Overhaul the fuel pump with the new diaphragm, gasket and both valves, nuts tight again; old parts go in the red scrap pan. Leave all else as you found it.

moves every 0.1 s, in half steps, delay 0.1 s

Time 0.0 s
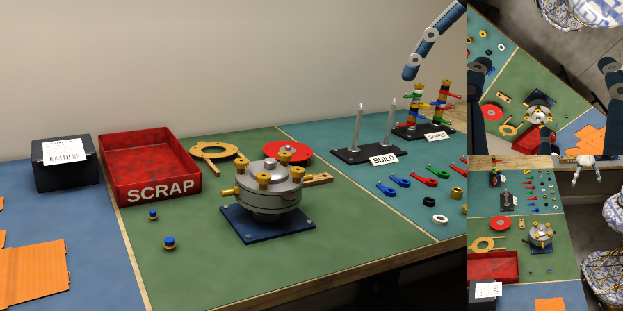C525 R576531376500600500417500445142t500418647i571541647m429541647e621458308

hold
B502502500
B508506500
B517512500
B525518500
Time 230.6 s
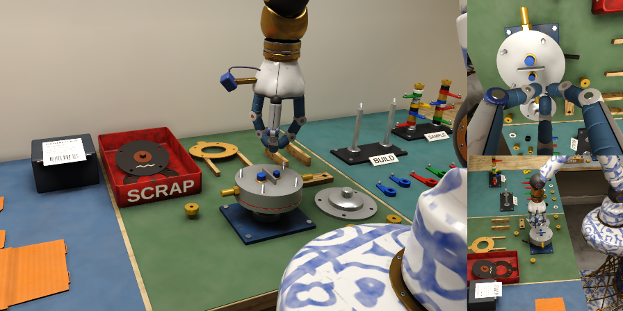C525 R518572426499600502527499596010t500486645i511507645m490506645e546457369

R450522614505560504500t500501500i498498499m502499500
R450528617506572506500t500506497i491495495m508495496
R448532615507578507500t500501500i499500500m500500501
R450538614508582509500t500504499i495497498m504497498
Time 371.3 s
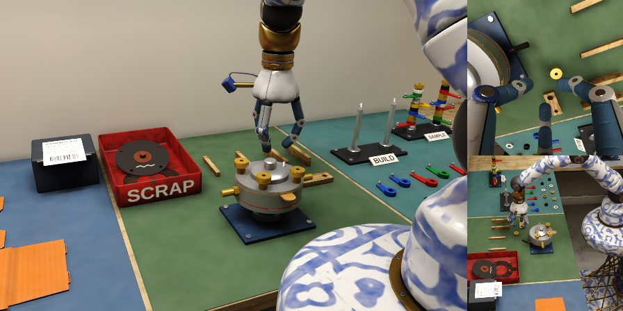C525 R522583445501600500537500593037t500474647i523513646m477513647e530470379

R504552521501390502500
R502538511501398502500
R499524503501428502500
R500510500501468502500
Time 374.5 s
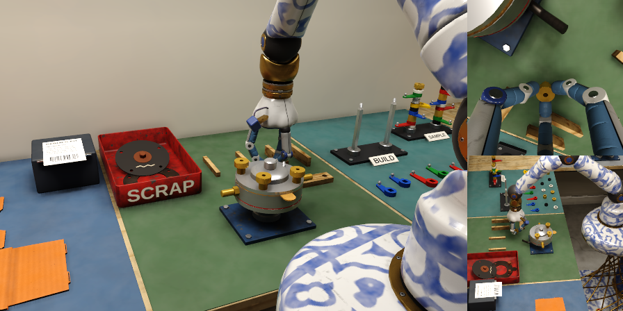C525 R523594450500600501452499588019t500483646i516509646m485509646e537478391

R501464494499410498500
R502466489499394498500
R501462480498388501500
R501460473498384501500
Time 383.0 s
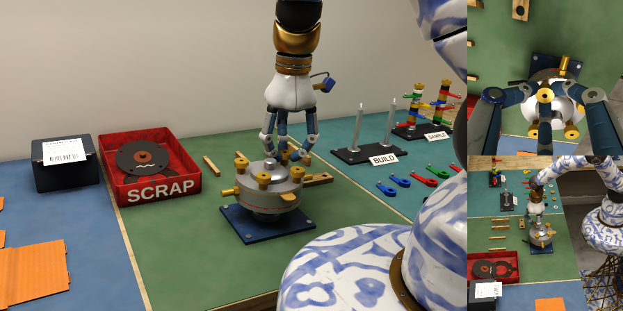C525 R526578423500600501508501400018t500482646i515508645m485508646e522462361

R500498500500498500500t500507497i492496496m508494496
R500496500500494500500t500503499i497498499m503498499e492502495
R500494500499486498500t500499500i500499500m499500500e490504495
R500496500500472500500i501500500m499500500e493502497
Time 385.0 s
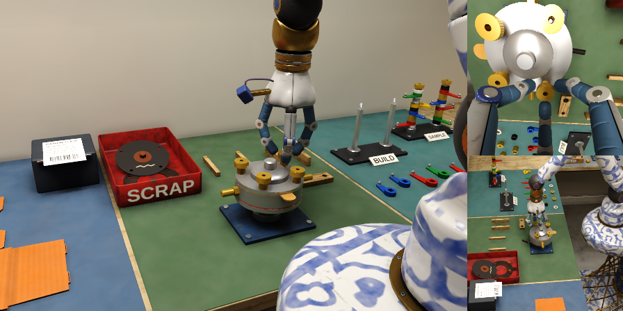C525 R526577423500600501494499600030t500477646i520511646m480512646e542457367

R500500500498382501500
R500500500498384501500
R500500500500384500500
R502500499500384500500
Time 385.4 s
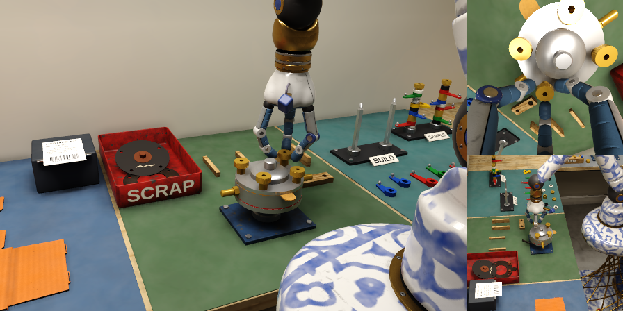C525 R526577423500600500414500550030t500477646i520511646m480512646e549457370

R502500499500382500500
R500500500500382500500
R500498500500382500500
R500498500500384500500
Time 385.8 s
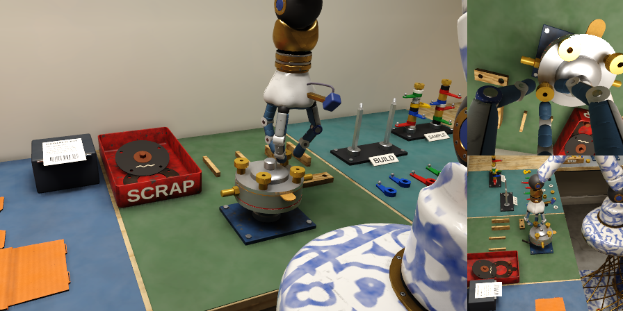C525 R526577423500600500406500465030t500477646i520511646m480512646e554458372

R500500500500382500500
R500500500500382500500
R500500500500384500500
R500500500500384500500
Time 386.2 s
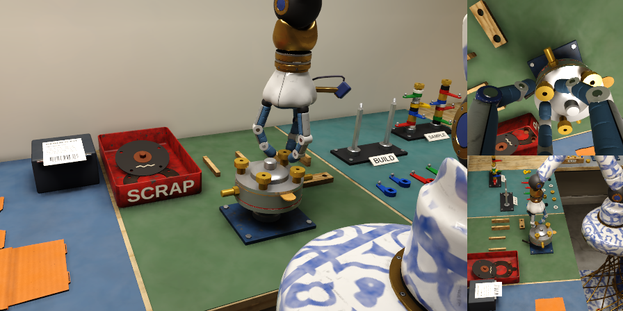C525 R526577423500600500458500409030t500477646i520511646m480512646e558458373

R500500500500382500500
R500500500500382500500
R502502499498392501500e550520522
R502502499498432501500
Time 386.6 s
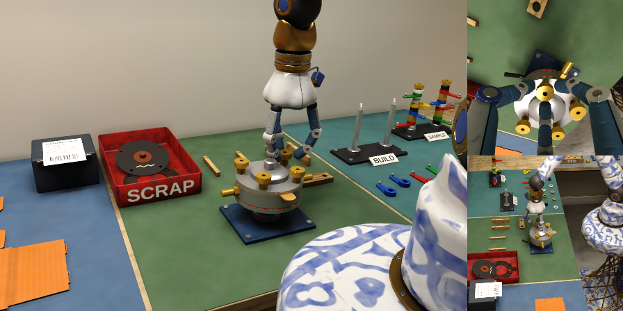C525 R525577423500600500551500414030t500477646i520511646m480512646e568462378

R501500502501476502500
hold
hold
hold
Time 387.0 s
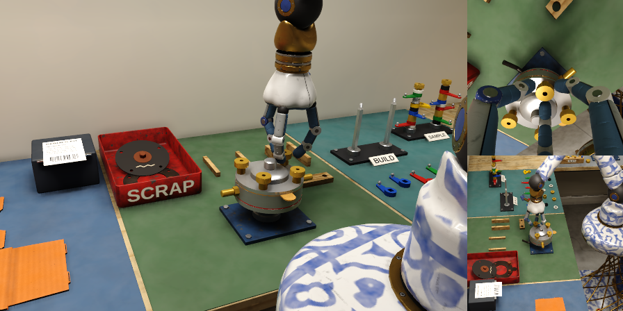C525 R525577423499600501560501420030t500477646i520511646m480512646e570462378

hold
R500500500500504500500t500505500i496498500m504498500e508506505
R500502500500508500500e510508508
R500502500500512500500t500505500i496498500m504498500e507506507
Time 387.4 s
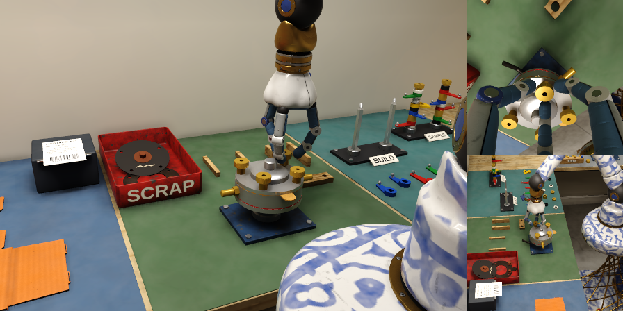C525 R525578423499600500558501419027t500479647i518511646m481511647e571463379

R500502500500514500500t500501500i496498500m504498500
R500500500500516500500t500504498i496497498m505497498
R500500500500524500500t500510496i489493494m511493494
R500500500500560500500t500515492i483490489m517489489
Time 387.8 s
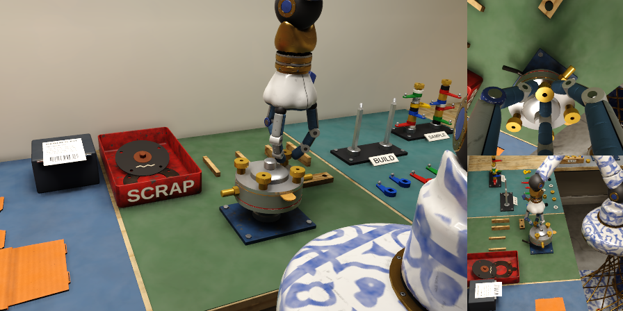C525 R525578423499600501546501411020t500482646i516508646m485510646e571463379

R500500500500598500500i483491490
R500500500500616500500t500514493
R500498500500618500500
R500498500500618500500
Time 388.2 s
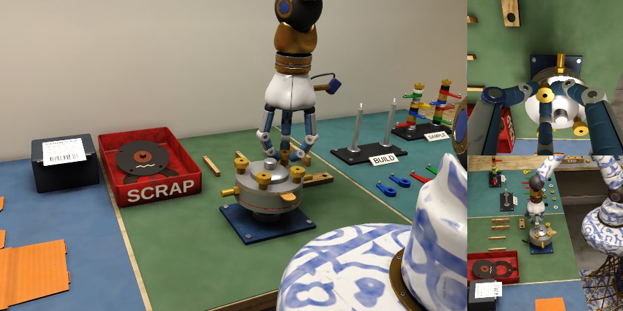C525 R525578423499600501468500405019t500483646i515508645m485509646e564460376

R500498500500618500500
R500498500500618500500
R500498500500620500500
R500498500500618500500
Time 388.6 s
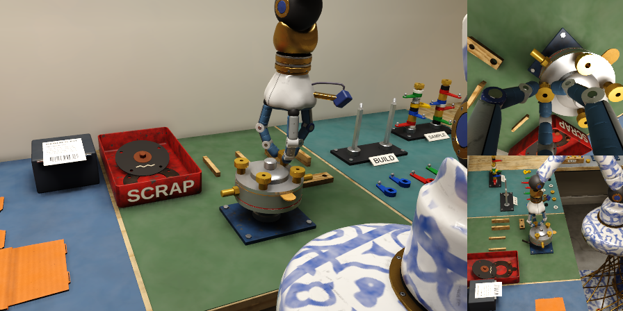C525 R525578423500600501406500465019t500483646i515508645m485509646e557458373

R500498500500618500500
R500498500500618500500
R500498500500618500500
R500498500500618500500
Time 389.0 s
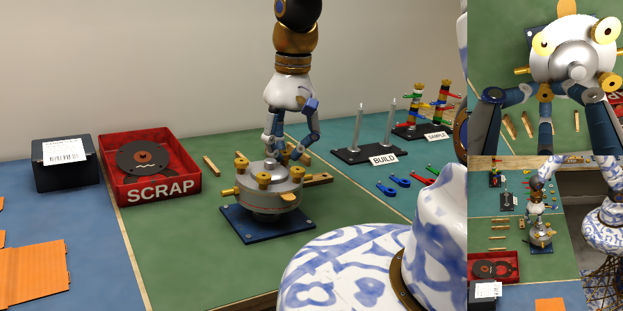C525 R525578423500600501414500551019t500483646i515508645m485509646e551458371

R500498500500620500500
R502498499500618500500
R502498499500618500500
R500498500500618500500
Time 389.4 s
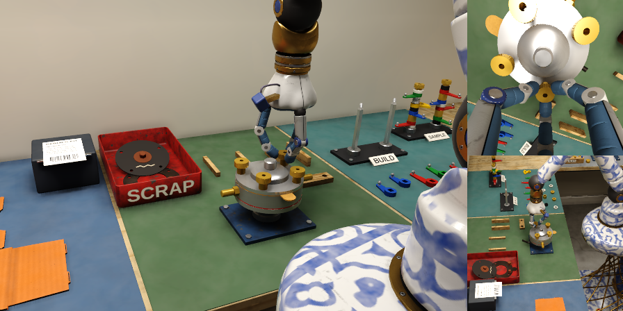C525 R526578423500600501485500599019t500483646i515508646m485509646e545457369

R500498500500618500500t500513494m515489491
R502498499500620500500
R502498499500620500500
R500498500500618500500
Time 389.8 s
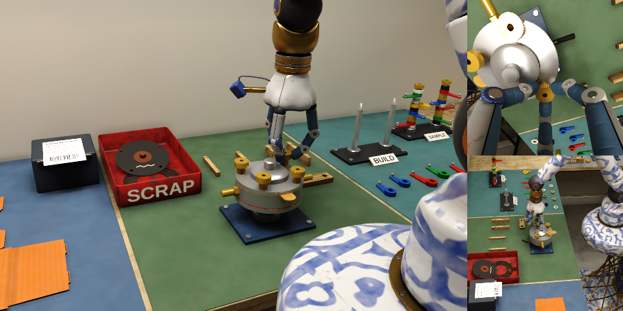C525 R526578424500600500568500573019t500483646i515508645m485509646e540458367

R500498500500618500500
R502498499502618499500
R499498498502620499500
R500498500500620500500
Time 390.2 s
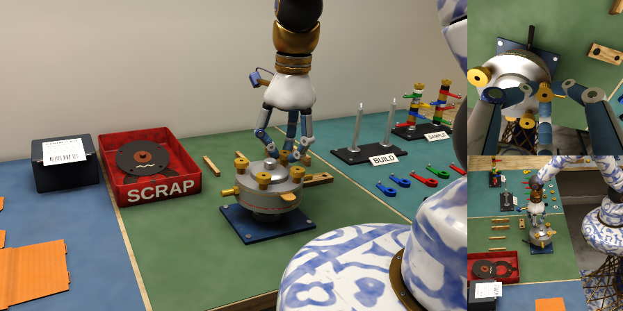C525 R526578424500600501600500493019t500483646i515508645m485509646e534459365

R500498500500618500500
R500498500500618500500
R500498500500618500500
R500498500499618498500
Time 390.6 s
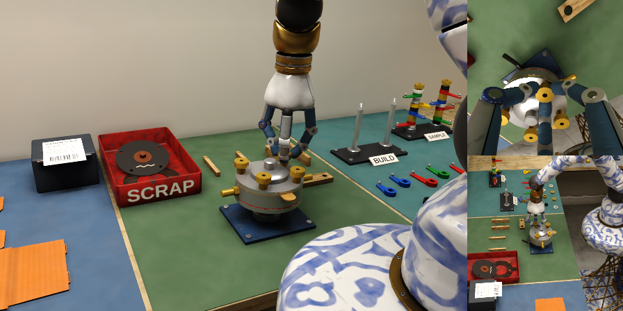C525 R526578424500600501558501418019t500483646i515508645m485509646e527460363

R500500500499610498500e454518485
R500498500500568500500
R500498500500524500500
hold
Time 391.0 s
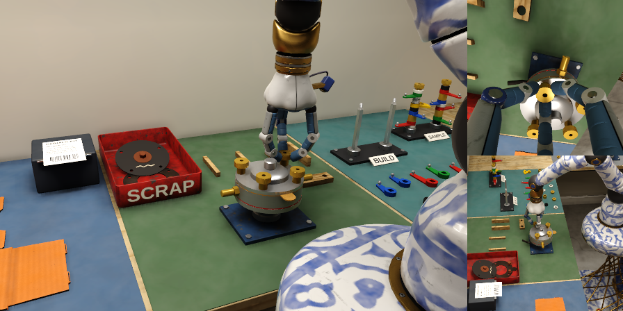C525 R526578424500600500508500400019t500483646i515508645m485509646e521463361

hold
R500496500500494500500t500510495i487494493m512491493
R500496500500486500500t500503499i496498498m504497498
R500496500500472500500t500499500i501500500m500501500
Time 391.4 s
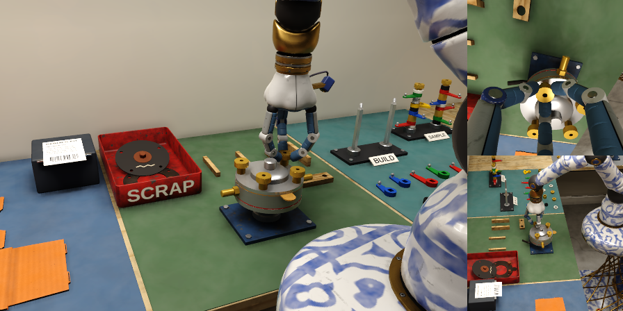C525 R526578424500600500511500401019t500482646i515509646m485509646e521463361

R500496500500456500500t500499500i501500500m499501500
R500496500500426500500t500498500i502500500m499501500
R500496500500396500500t500498500i502500500m499501500
R500496500500384500500t500498499m498502499
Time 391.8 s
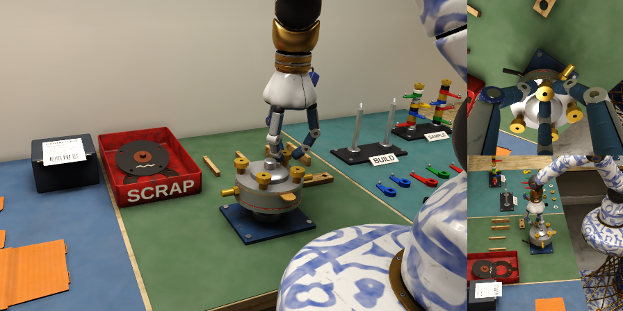C525 R526577424501600500562500421024t500480646i517510646m483510646e526461362

R502498499500382500500
R500500500501384502500t500499500i501501500m499501500
R500500500501384502500t500499501i502501500m499501501
R500498500500384500500t500499501
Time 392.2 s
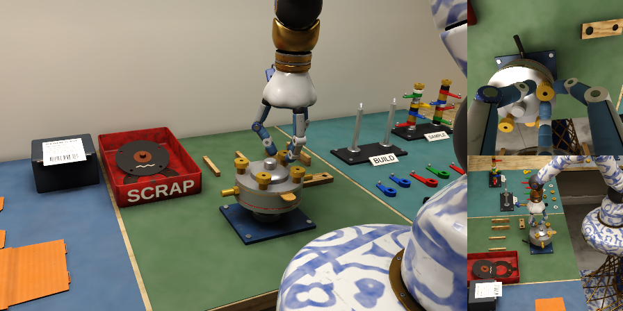C525 R526577424500600501599500487027t500478646i518510646m481511646e532459364

R500498500500382500500
R500500500500382500500t500499500m499500500
R502500499500384500500i501501500
R502500499498384501500
